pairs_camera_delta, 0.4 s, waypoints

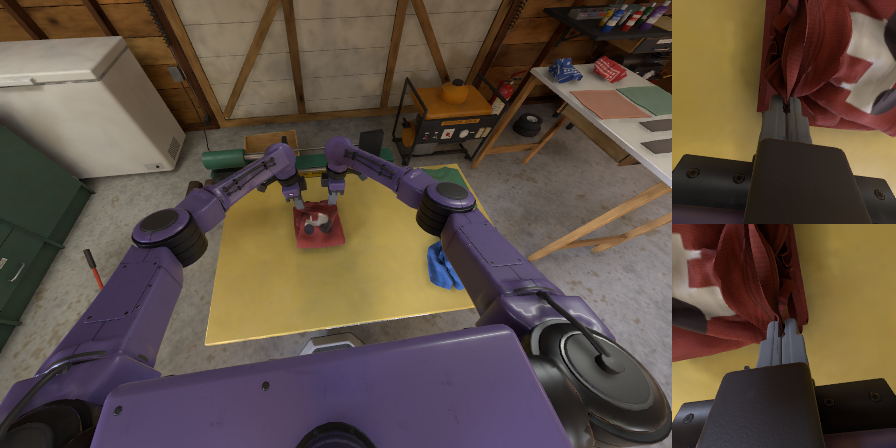R -14 -87 811, -12 59 80, -13 -81 58, 4. L -128 -70 800, 15 55 82, 13 81 -57, 5. Base. Head -8 58. Camera 687, 0 -53 -85

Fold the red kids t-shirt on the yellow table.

R: position x=+1 y=-1 z=+4 rotation rx=+1.6 ry=-0.4 rz=+0.3 grip=-4 | L: position x=-5 y=-2 z=+6 rotation rx=+1.1 ry=+0.0 rz=+0.0 grip=+2
